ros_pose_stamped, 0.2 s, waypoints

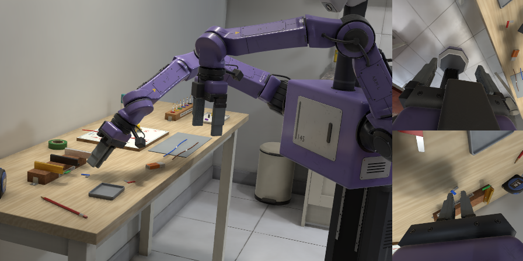R 700 -258 846, 53 -14 -84, 70 62 34, 18. L 489 4 1011, 0 0 -100, 0 -100 0, 94. Camera 1177 1253 1353, -45 -86 -24, -89 45 8
right_pose: {position: {x: 0.7004, y: -0.2579, z: 0.8455}, orientation: {x: 0.429, y: 0.857, z: 0.060, w: 0.280}}
right_gripper: {position: 0.0177}
left_pose: {position: {x: 0.4892, y: 0.0041, z: 1.0109}, orientation: {x: -1.000, y: 0.000, z: 0.000, w: 0.000}}
left_gripper: {position: 0.0940}

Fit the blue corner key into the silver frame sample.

right_pose: {position: {x: 0.7045, y: -0.2660, z: 0.8337}, orientation: {x: 0.305, y: 0.899, z: -0.039, w: 0.311}}
